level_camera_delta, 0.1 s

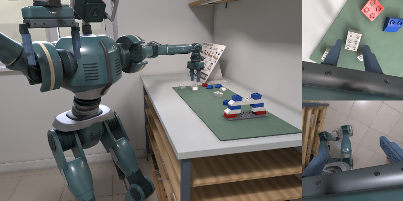R -249 72 612, 0 100 0, -70 0 -72, 110. L 282 363 1539, 0 100 -1, 57 0 -82, 45. Base. Camera 1266, -1 31 95, 100 4 0

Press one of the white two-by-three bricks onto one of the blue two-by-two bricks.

R500500501 L500500501
